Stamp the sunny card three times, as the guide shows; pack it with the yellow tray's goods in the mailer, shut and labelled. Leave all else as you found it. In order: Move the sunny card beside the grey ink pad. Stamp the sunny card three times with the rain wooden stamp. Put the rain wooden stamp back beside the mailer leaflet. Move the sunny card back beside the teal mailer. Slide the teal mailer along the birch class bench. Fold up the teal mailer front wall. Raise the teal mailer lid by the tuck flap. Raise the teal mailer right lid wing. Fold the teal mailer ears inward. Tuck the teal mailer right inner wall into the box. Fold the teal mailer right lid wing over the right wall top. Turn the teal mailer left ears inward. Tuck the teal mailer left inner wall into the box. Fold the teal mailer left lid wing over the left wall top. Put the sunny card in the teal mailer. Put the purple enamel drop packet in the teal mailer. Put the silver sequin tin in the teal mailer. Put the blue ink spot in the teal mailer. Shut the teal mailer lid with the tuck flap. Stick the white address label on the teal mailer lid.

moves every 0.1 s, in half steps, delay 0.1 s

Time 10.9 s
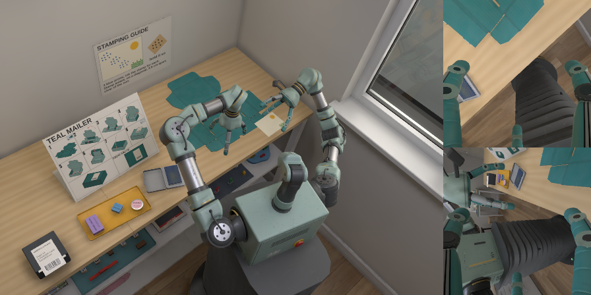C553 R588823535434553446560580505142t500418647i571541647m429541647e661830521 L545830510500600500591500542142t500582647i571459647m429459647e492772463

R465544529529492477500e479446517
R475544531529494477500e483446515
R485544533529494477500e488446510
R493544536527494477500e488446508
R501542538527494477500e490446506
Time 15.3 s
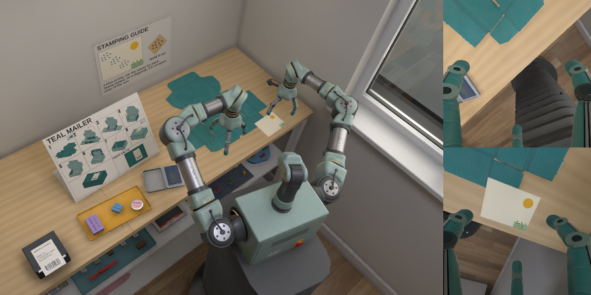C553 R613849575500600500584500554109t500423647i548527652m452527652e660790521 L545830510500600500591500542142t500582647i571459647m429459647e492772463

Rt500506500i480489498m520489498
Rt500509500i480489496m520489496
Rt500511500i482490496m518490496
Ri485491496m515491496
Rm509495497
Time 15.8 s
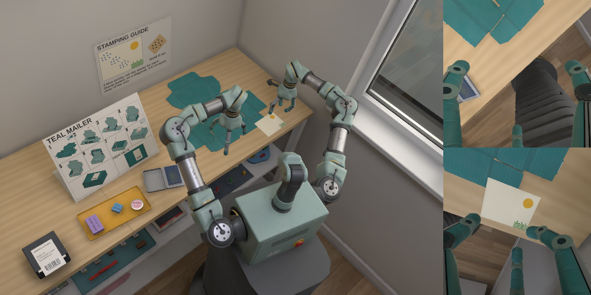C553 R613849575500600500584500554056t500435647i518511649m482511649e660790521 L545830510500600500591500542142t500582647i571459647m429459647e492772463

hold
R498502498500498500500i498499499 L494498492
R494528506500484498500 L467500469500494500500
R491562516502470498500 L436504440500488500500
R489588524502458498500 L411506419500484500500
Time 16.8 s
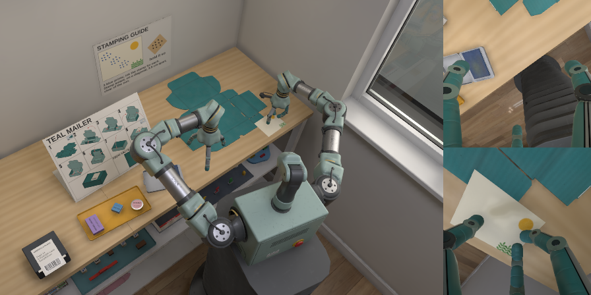C553 R611871581502600501564498576044t500438647i512507646m488507647e654801525 L522833490500600501584500554142t500582647i571459647m429459647e470773446

R500518496 L405508413498482500500
R498510498 L405508413498482500500
R498504498 L405508413500484500500
L405508413500484500500
L405508413500484500500
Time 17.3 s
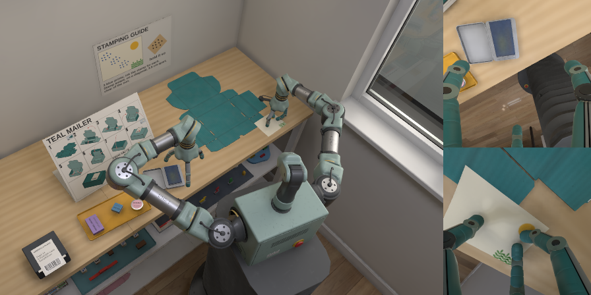C553 R611875581502600501564498577044t500438647i511507646m488507647e653804525 L501835471500600501576499565142t500582647i571459647m429459647e454778422

L411508419498484500500
L438504442
L471502471498494502500
hold
hold
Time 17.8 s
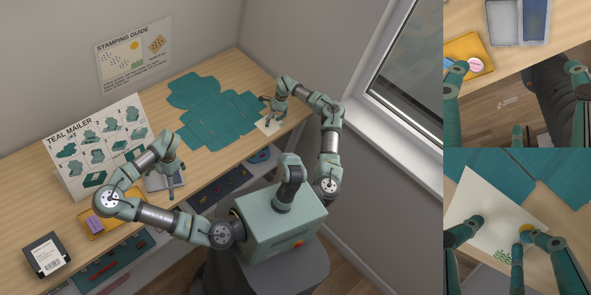C553 R611875581502600501564498577044t500438647i511507646m488507647e653804525 L487836458501600500571499571142t500582647i571459647m429459647e446783401

hold
hold
hold
L500496496
L500494496
hold
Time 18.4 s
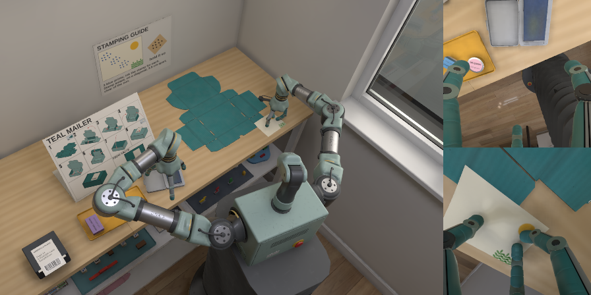C553 R611875581502600501564498577044t500438647i511506646m488507646e653804525 L487836458500600500570500571142t500582647i571459647m429459647e446783401

L502496498
hold
hold
R502502498
hold
R502504498
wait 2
R507504482
R513504468502502500500
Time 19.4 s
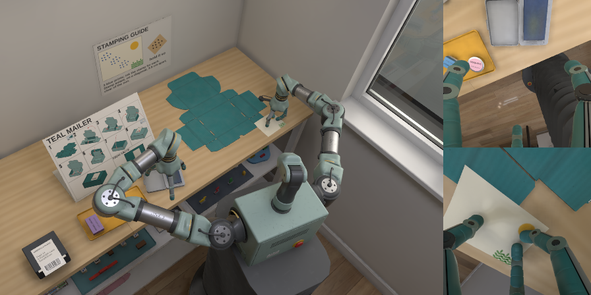C553 R611875581501600501564498577044t500438647i511506646m488507646e653804525 L487836458500600500570500571142t500582647i571459647m429459647e446783401

R514504451500504500500
R510504444500504500500
R492504436
R470504431500502498500
R445504428
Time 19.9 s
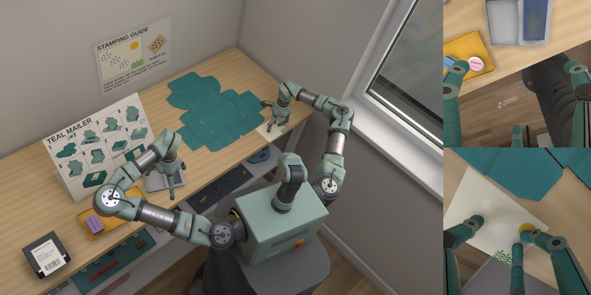C553 R612875571501600501566498575044t500438647i512507646m488507646e662804523 L487836458500600500570500571142t500582647i571459647m429459647e446783401

R431504428
R423504429
R421504431
R421504429
R421504431
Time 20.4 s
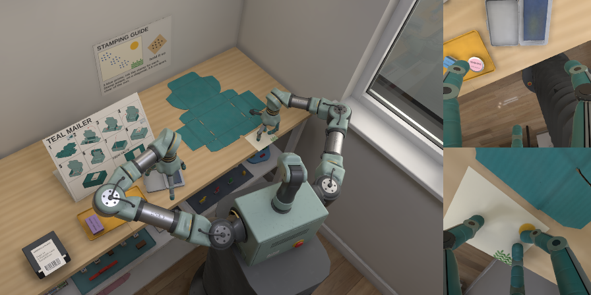C553 R597875556501600501566498575044t500439647i512507646m488508646e659803523 L487836458500600500570500571142t500582647i571459647m429459647e446783401

R421504429
R419504431
R421504431
R421504431
R421504429
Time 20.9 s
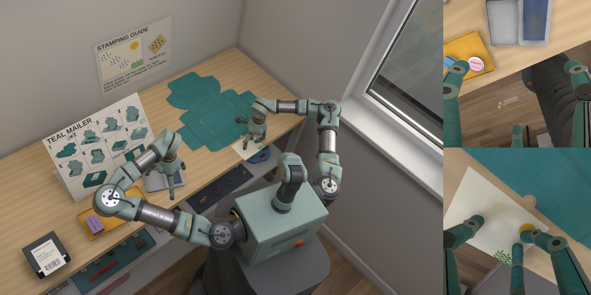C553 R580875542501600501566498575044t500439647i512507646m488508646e649803526 L487836458500600500570500571142t500582647i571459647m429459647e446783401

R421504429
R421504429
R421504431
R421504431
R421504431
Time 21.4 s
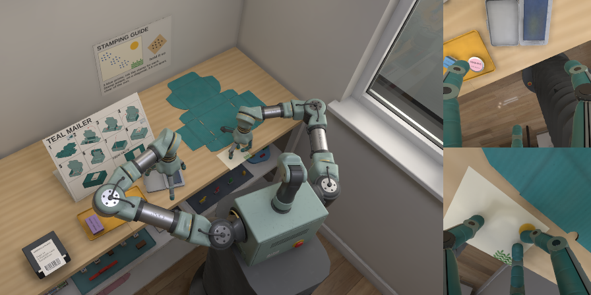C553 R563875527501600501566498575044t500439647i511507646m488508646e634804528 L487836458500600500570500571142t500582647i571459647m429459647e446783401

R421504431
R424504433500504500500
R438504442500516500500
R452504454500530500500
R471504465500540500500
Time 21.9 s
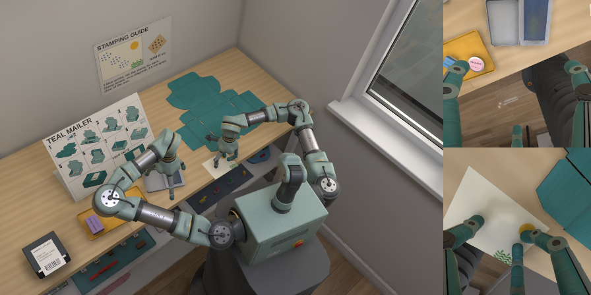C553 R547875514501600501570498572044t500439647i511507646m488508646e616805527 L487836458500600500570500571142t500582647i571459647m429459647e446783401

R479504473502544500500
R485504477500546500500
R485504479500546500500
R485504479500546498500
R485504479500546498500
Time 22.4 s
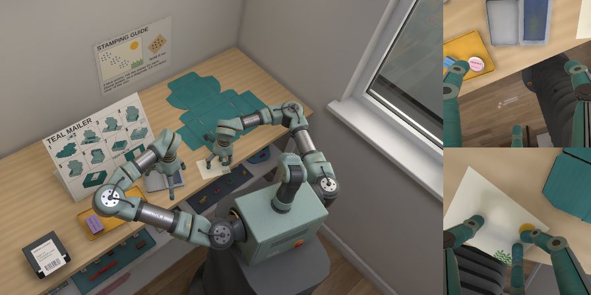C553 R542875509501600500589499545044t500439647i512507646m488508646e610807526 L487836458500600500570500571142t500582647i571459647m429459647e446783401

R483504477500546498500
R483504479500546500500e474524495
R481504477500546498500e470524491
R481504477500546500500e470524491
R479504477500546498500e472522491
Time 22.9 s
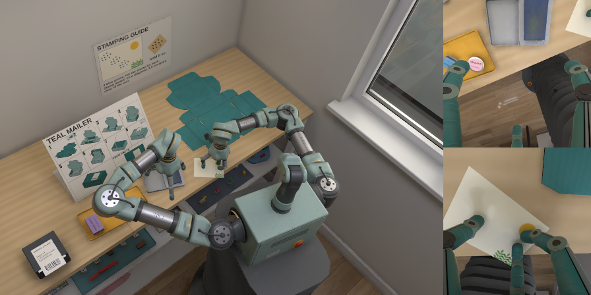C553 R538875504502600500599498512044t500439647i512507646m488507646e605811524 L487836458500600500570500571142t500582647i571459647m429459647e446783401

R479504479500544500500
R485504483500532498500
hold
hold
hold
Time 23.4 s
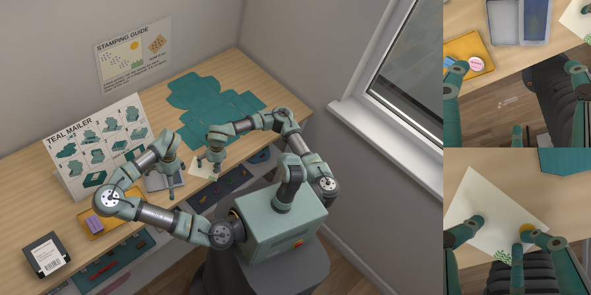C553 R535875501501600500599499488043t500439647i512507646m488507646e601813523 L487836458500600500570500571142t500582647i571459647m429459647e446783401

R502496498
R500486496
R498472496
R502456498500502500500
R514430501500506502500
R518438501500508502500
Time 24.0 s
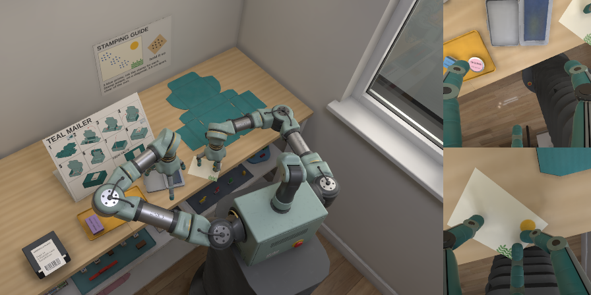C553 R534871500502600500599498488044t500438647i512507646m488507646e600811523 L487836458500600500570500571142t500582647i571459647m429459647e446783401

R516458501
hold
hold
hold
R510480500500502500500
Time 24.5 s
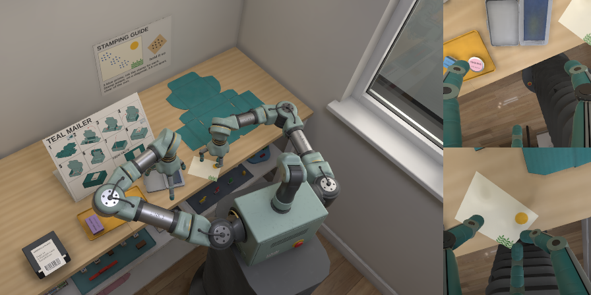C553 R536864501501600499599499484044t500438647i512507646m488507646e603806523 L487836458500600500570500571142t500582647i571459647m429459647e446783401

R526462503500508502500
R564460510500526504500
R603474514500546504500
R631490517500560504500
R639498519500564506500
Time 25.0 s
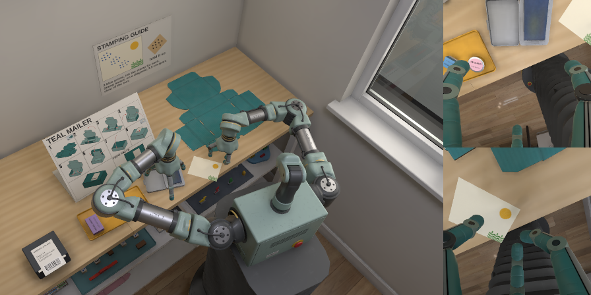C553 R548859503499600500595501467044t500438647i512507646m488507646e612804526 L487836458500600500570500571142t500582647i571459647m429459647e446783401

R641502517498564506500
R639504517498564506500
R639504517496564504500
R639504517496564504500
R641504517494564504500
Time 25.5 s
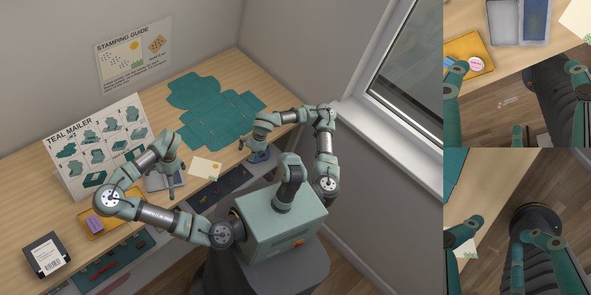C553 R578860507494600500568504427044t500438647i512507646m488507646e645809527 L487836458500600500570500571142t500582647i571459647m429459647e446783401

R641504517494564504500
R639504517494564504500
R639504517494564504500
R637504517494564506500
R631504515494560504500
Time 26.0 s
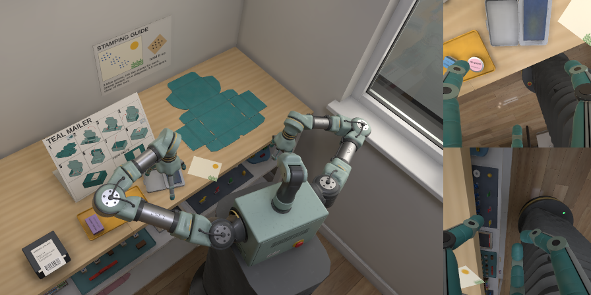C553 R608861512490599499525502403044t500438647i512507646m488507646e680813514 L487836458500600500570500571142t500582647i571459647m429459647e446783401

R590500511496542502500
R546498504498522500500
hold
hold
hold
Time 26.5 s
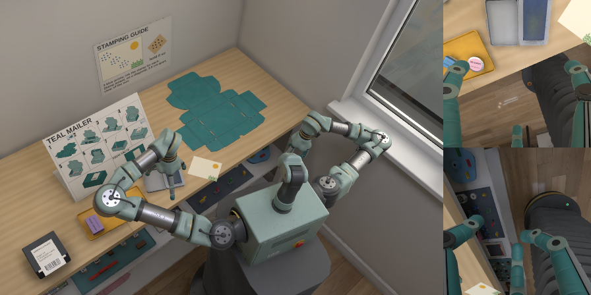C553 R622862514488599500502500400044t500438647i512507646m488507646e698813499 L487836458500600500570500571142t500582647i571459647m429459647e446783401

R500498498
hold
hold
R502500500
hold
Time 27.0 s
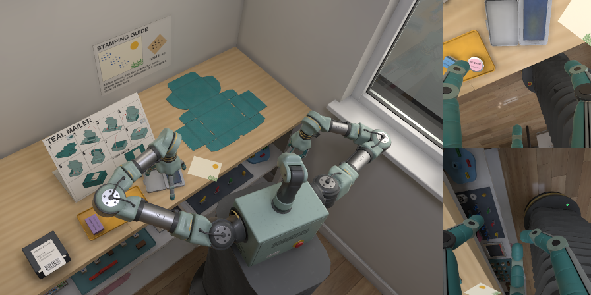C553 R622862514488599500502500400044t500438647i512507646m488507646e698813500 L487836458500600500570500571142t500582647i571459647m429459647e446783401

hold
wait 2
B500500504
B501499510
B502497519
B502496527
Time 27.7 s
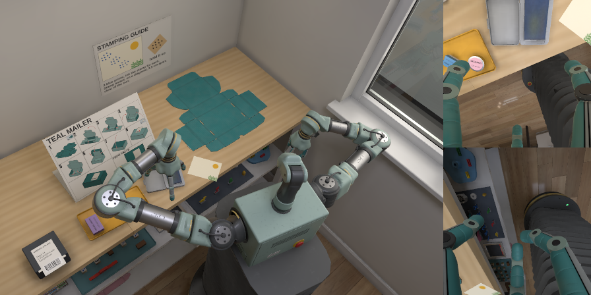C553 R621862515488599500503500400044t500438647i512507646m488507646e697813501 L487836457500600500570500572142t500582647i571459647m429459647e447783400

R500498500 B503495535
B503495542
B504494550
B505493557
B506492563
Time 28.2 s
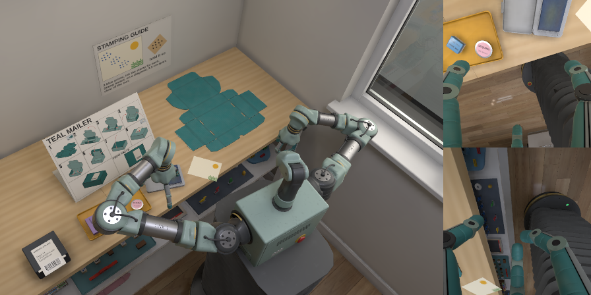C553 R609862521488599498516500401044t500438647i512507646m488507646e685813516 L483836446500600500560500580142t500582647i571459647m429459647e450783384

B506491568
B506491574
B506490579
B507490582
B507489585
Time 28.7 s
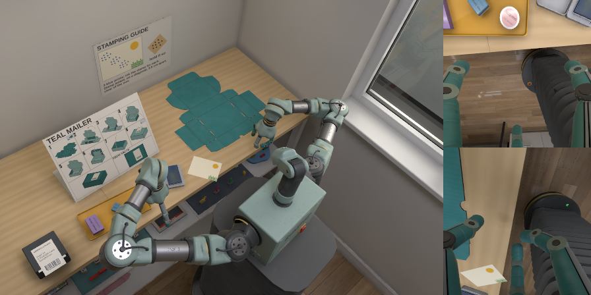C553 R582862528489599495539500408044t500438647i512507646m488507646e658813542 L478836425500600500539500592142t500582647i571459647m429459647e461783357

B508489588
B508489590
B508489591
B508489591
B508489591
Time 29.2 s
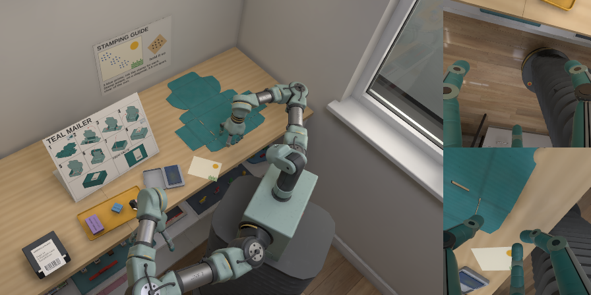C553 R548862527491599492565500424044t500438647i512507646m488507646e616813563 L480836397500600500509500600142t500582647i571459647m429459647e484783327

B508489589
B508489587
B507489585
B507490582
B506491577
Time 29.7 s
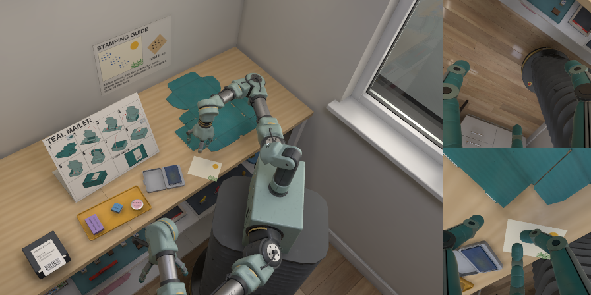C553 R513862514494599489587500450044t500438647i512507646m488507646e560813570 L491836369500600500475500597142t500582647i571459647m429459647e522783303

B506491572
B506492567
B506492561
B505493554
B504494548
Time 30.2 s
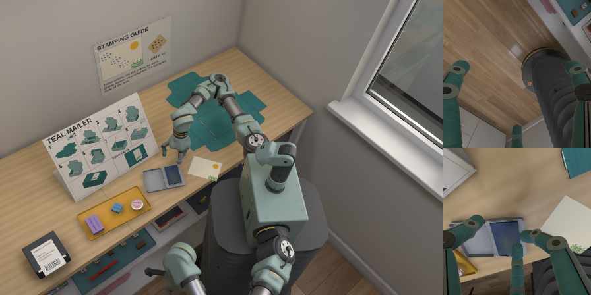C553 R493862499496599489595500470044t500438647i512507646m488507646e531813566 L504836353500600500455500589142t500582647i571459647m429459647e545783296

B503495541
B502496533
B502497524
B501498516
B501499508
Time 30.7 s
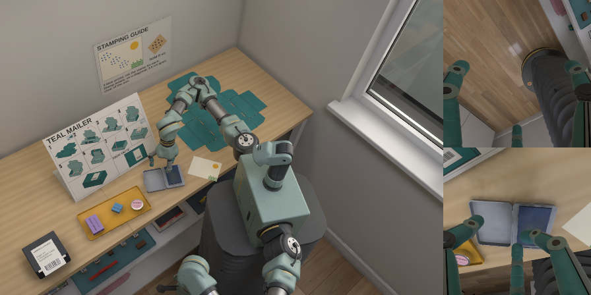C553 R483862488498599488599500483044t500438647i512507646m488507646e511813559 L513836345500600500443500582142t500582647i571459647m429459647e561783294

hold
hold
hold
hold
R515464525
R528430549
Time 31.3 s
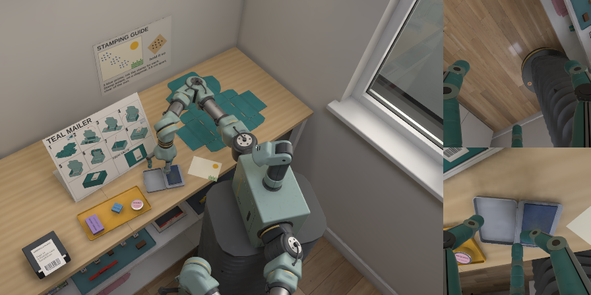C553 R482862487498599488599500484044t500438647i512507646m488507646e510813559 L514836344500600500442500582142t500582647i571459647m429459647e563783294

R537402571
R539400579
R531410589
R522424599
R510444612
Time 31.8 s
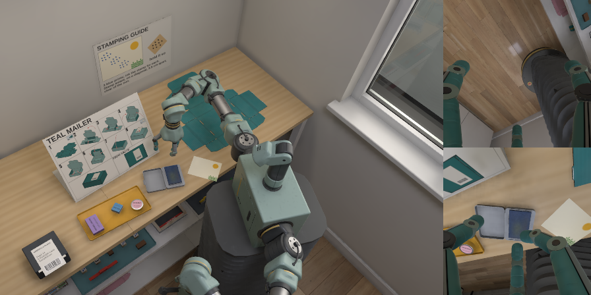C553 R488844501498599488599501484044t500438647i512507646m488507646e523808566 L514836344500600500442500582142t500582647i571459647m429459647e563783294

R500462620
R495474626
R489482626
R479488627
R466494623
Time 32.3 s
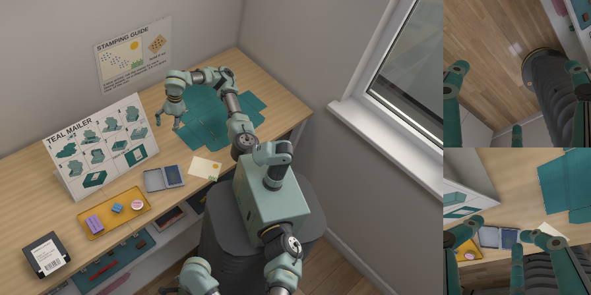C553 R487836527498599487599500484044t500438647i512507646m488507646e540807571 L514836344500600500442500582142t500582647i571459647m429459647e563783294

R452502618e498498500
R440508610
R430514603
R423520597
R419526583
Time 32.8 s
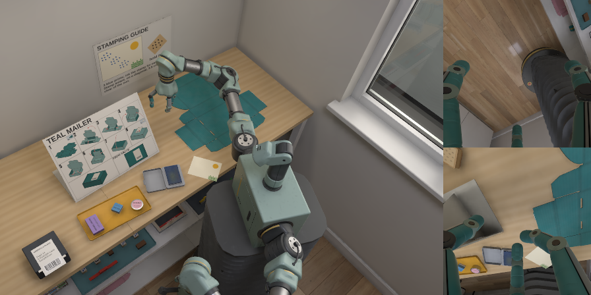C553 R475837555499599487599499484044t500438647i512507646m488507646e539807571 L514836344500600500442500582142t500582647i571459647m429459647e563783294

R416532567502500502500
R416538547
R417542535
R419544523
R425542517
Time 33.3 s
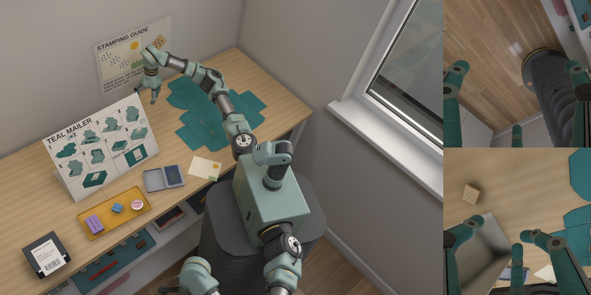C553 R457845568499599487599499484044t500438647i512507646m488507646e522810565 L514836344500600500442500582142t500582647i571459647m429459647e563783294

R448530508
hold
R496500500
hold
hold
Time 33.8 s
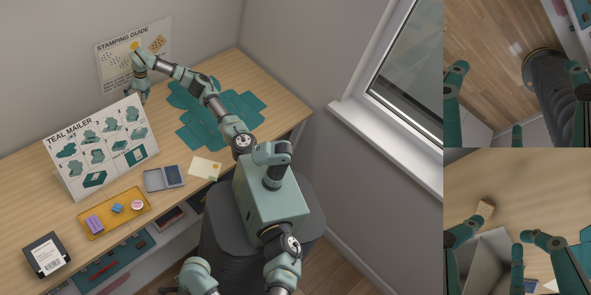C553 R448851570498599488599500484044t500438647i512507646m488507646e516811562 L514836344500600500442500582142t500582647i571459647m429459647e563783294

R472504487e467496481 Le494500502
R443514474e441496466
R425526467e422500453
R433534470e430506454
R455546480
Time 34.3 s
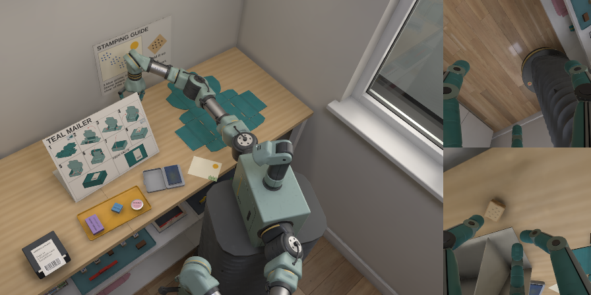C553 R441853567498599488599500484044t500438647i512507646m488507646e508811558 L514836344500600500442500582142t500582647i571459647m429459647e563783294

R476548489
R492536496
hold
R502500498
hold
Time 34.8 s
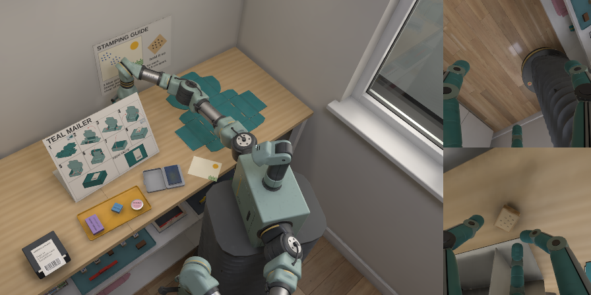C553 R434862564498599488599500484044t500438647i512507646m488507646e503814553 L514836344500600500442500582142t500582647i571459647m429459647e563783294

hold
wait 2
R504496498
R504494496
hold
hold
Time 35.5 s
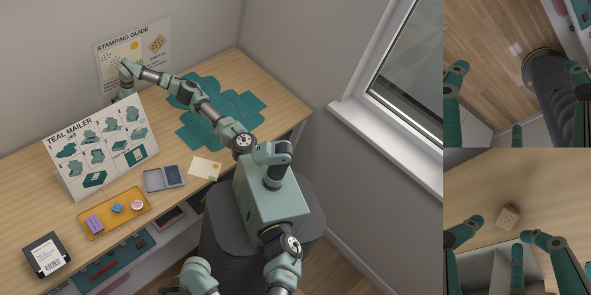C553 R434862564498599488599500484044t500438647i512507646m488507646e503814554 L514836344500600500442500582142t500582647i571459647m429459647e563783294

hold
R502526498
R502554498
R502564498
R500548498
R494526500
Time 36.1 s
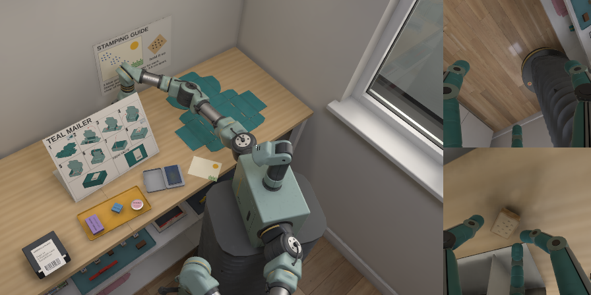C553 R434870564498599488599500484044t500438647i512507646m488507646e503818554 L514836344500600500442500582142t500582647i571459647m429459647e563783294

R490510500
R490502500
hold
hold
R504496498
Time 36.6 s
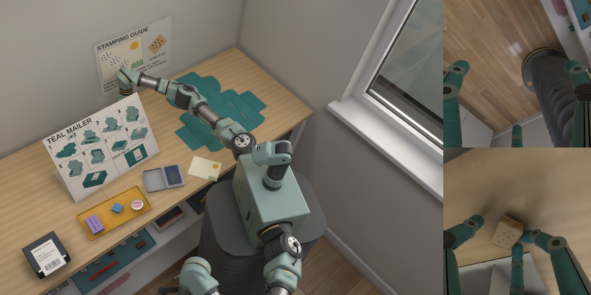C553 R432873564498599488599500484044t500438647i512507646m488507646e501819552 L514836344500600500442500582142t500582647i571459647m429459647e563783294

hold
hold
Rt500513499
Rt500528500
Rt500521502
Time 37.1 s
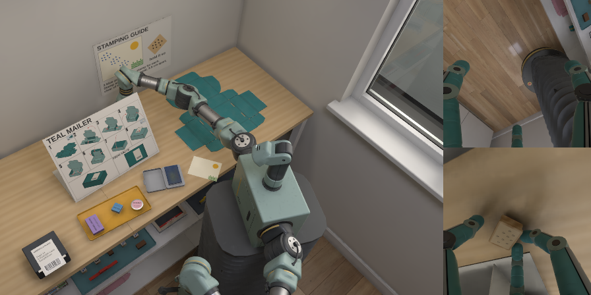C553 R432873564498599488599500484042t500441647i512507646m488507646e501819552 L514836344500600500442500582142t500582647i571459647m429459647e563783294

Rt500517502
Rt500515502m500499500
Rt500516501i500498500m500497500
Rt500519500i501496500m500494500
Rt500520498i501492499m501491499
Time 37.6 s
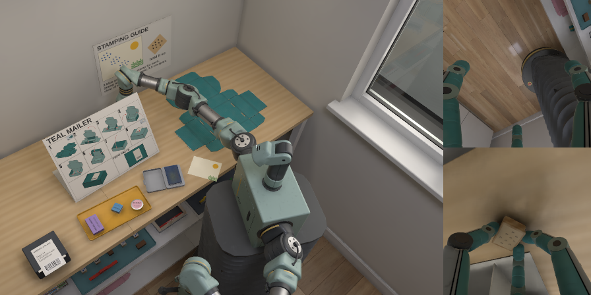C553 R432873564498599488599500484030t500462651i512510647m488510647e501819552 L514836344500600500442500582142t500582647i571459647m429459647e563783294

Ri500489498m502487498
Ri500486497m502484496
hold
hold
R504486500
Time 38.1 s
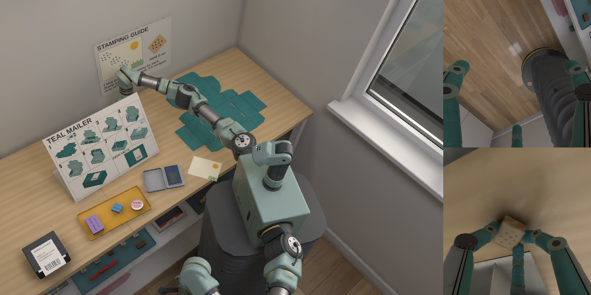C553 R432872564497599488599501484029t500462653i512508647m488509648e502819552 L514836344500600500442500582142t500582647i571459647m429459647e563783294

R506466502
R516434507
R530410513
R551398518
R561406518
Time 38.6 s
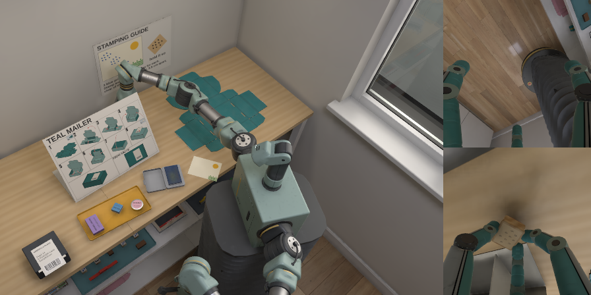C553 R434864565498599488599500484029t500462653i512508647m488508648e503815554 L514836344500600500442500582142t500582647i571459647m429459647e563783294

R549438514
R526470505
hold
hold
R502496498
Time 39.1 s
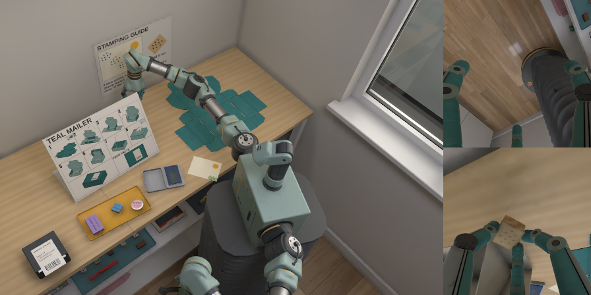C553 R442852568498599488599500484029t500462653i512508647m488508648e510810558 L514836344500600500442500582142t500582647i571459647m429459647e563783294

hold
Lt500505498i504498498m496498498
Lt500514492i512493493m488493493
Lt500523485i520489486m480489486
Lt500522483i521488484m479488484
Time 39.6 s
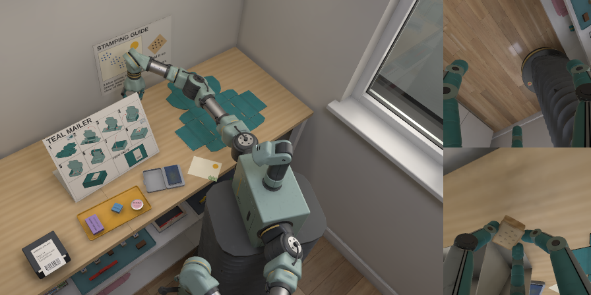C553 R442852568498599488599500484029t500462653i512508647m488508648e510810558 L514836344500600500442500582142t500587644i575457645m425457645e563783294

Lt500515487
hold
Lt500502498
hold
hold
B495497496
